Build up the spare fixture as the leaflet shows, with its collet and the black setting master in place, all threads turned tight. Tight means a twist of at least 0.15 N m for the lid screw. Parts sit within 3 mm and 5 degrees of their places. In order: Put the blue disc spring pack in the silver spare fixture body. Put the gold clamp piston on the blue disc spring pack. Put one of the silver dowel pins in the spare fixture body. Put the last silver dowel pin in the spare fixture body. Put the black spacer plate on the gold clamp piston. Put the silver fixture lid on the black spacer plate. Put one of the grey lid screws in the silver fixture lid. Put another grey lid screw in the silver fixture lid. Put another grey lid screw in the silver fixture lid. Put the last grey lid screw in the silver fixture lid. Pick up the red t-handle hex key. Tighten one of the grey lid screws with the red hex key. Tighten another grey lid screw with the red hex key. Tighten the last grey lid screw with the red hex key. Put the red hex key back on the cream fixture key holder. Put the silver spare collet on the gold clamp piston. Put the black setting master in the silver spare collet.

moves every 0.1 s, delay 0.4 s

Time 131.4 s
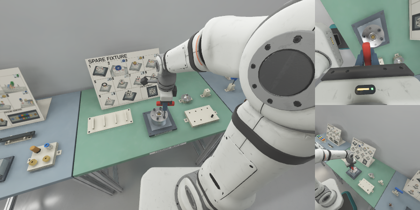C550 R507622347500600500509500600017e532515273

R501500500500560500500
R501500500500560499500
R501500500501560500500
R501500500500560500500
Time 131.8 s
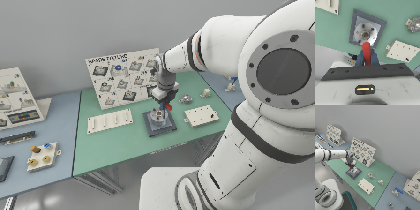C550 R507622348500600500583500556017e532515273

R501500500500560500500
R501500500500560500500
R501500499500560500500
R501500499500560499500
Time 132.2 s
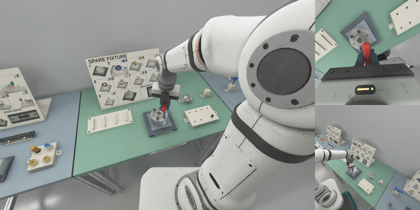C550 R507622348500600500596500471017e532515273

R500500499500560499500
R500500499500560499500
R500500499500560500500
R500500499500560499500
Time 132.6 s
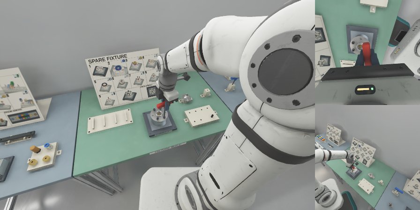C550 R508622348499600500538500407017e532515273

R500499500500556499500
R500496500500535499500
R500494500501509500500
R501494500501478500500
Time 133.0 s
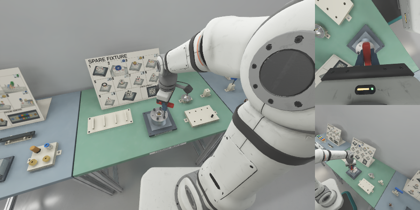C550 R508622347500600500452500412017e532515272

R501498500500453500500
R500500501500442500500
R500500501500440500500
R500499501500440500500
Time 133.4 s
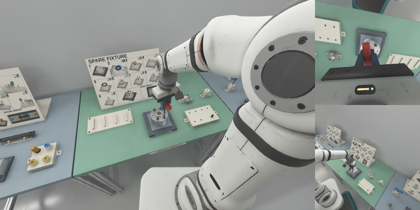C550 R508621347500600500415500447017e532515271

R500500501499440501500
R500500501499440501500
R500500501500440500500
R499500500501439500500
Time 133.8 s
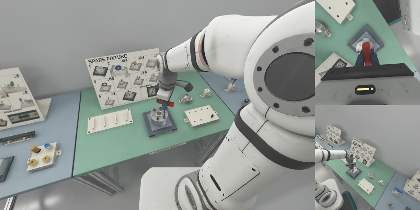C550 R508620347500600501476501403017e533515271

R499500500500439500500
R499499500500440500500
R499499500500440500500
R499500500500439500500
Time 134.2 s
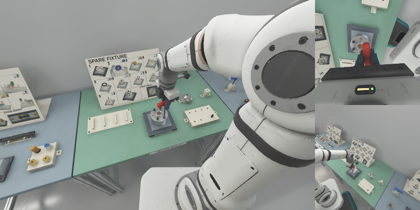C550 R508620348500600500560500420017e532515272

R499500500500439500500
R499500500499440500500
R499499499500440500500
R500499499500439501500
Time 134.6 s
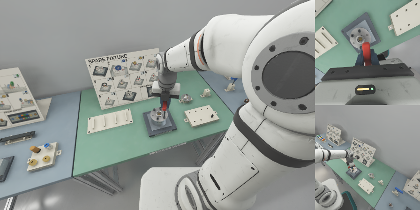C550 R507620348500600500600500497017e532515272

R500499499500439501500
R500500499500440500500
R500500499500440500500
R501500499500440500500
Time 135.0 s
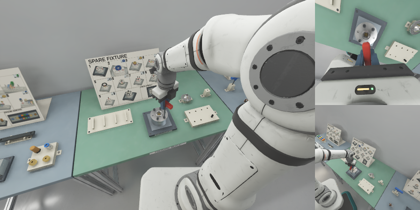C550 R507620348500600500565500576017e532515272

R501500499500440500500
R501500499500441500500
R500500499500447501500
R500503500500467501500
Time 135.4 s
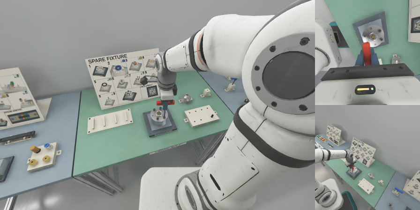C550 R507620347500600500482500598017e532515272

R500505500
R500504500500498500500
hold
hold
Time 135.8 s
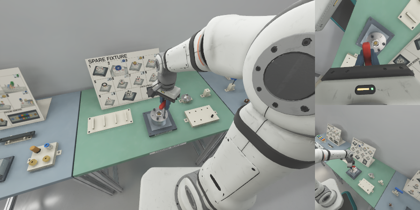C550 R507620347500600500414500552017e532515272

hold
R500500500500524500500
R500500501500549500500
R500500501500559499500
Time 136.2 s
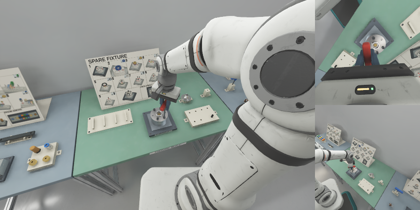C550 R507622347500600500409500542017e532515272

R499500501500560499500
R500500501500560499500
R500500501500560499500
R500500501500560499500
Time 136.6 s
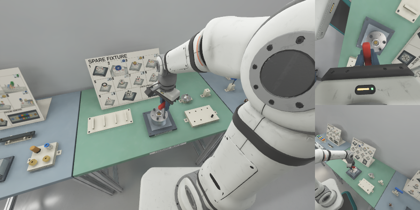C550 R507622347499600500437500578017e532515272

R500500501500560499500
R501500501500560500500
R501500501500560500500
R501500501500560500500
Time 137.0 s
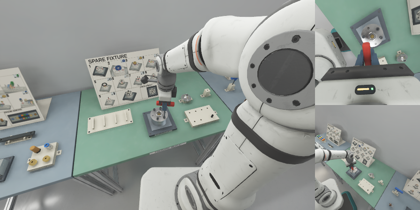C550 R507622347500600500520500598017e532515273

R501500501500560499500
R501500500501560499500
R501500500501560499500
R501500500501560500500
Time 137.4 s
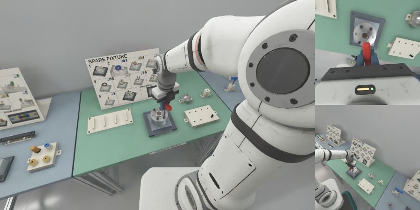C550 R507622348500600500589500546017e532515273

R501500500500560500500
R501500500500560500500
R501500500500560500500
R501500499501560500500
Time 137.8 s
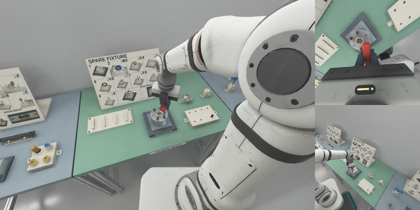C550 R507622348500600500592500461017e532515273

R500500499501560499500
R500500499500560499500
R500500500500560500500
R500500500500560500500
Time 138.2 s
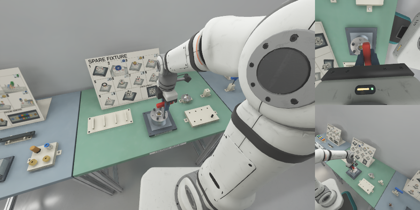C550 R508622348500600500528500404017e532515273

R500499500501556499500
R500497500501536499500
R500494500501510500500
R501493501501478500500
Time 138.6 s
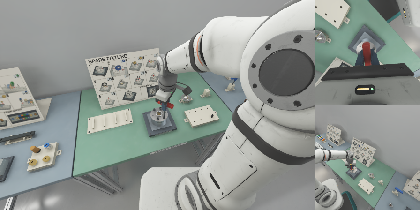C550 R508622347500600500443500418017e532515273

R501497501500453500500
R500500501499441500500
R500501501500440500500
R500500500500440501500
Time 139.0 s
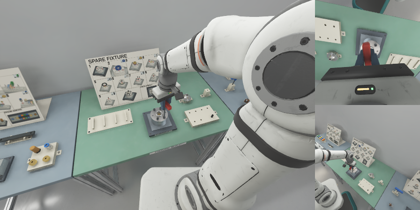C550 R508621347500600500417500444017e532515272

R500499500500440501500
R500500501500440500500
R500500501500440500500
R499500500500439500500
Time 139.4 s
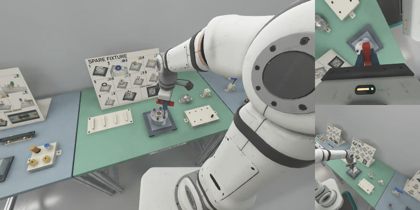C550 R508621347500600500487501401017e532515272

R499500500500439500500
R499500500500439500500
R499499501500440500500
R499499500500440500500
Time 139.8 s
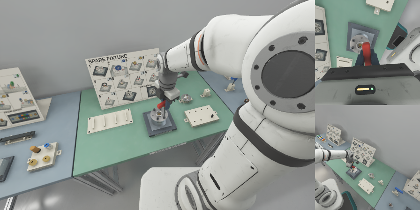C550 R508621348500600500569500427017e532515272

R499500499500440500500
R499500499500439500500
R500499500500439500500
R500499499500440500500
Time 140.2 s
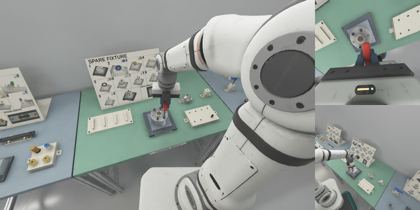C550 R507621348500600500600500508017e532515272

R500500499500440500500
R500500499500439500500
R500500499500439500500
R500500499500440500500
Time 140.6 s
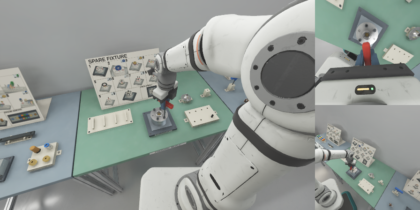C550 R507620348500600500556500583017e532515272

R500500499500440500500
R501499499500442500500
R501500499500447501500
R501503500500467501500
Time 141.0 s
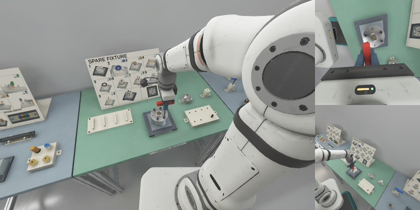C550 R507621347500600500471500596017e532515272

R500506500500488500500
R500504500
hold
R500500501500500500500
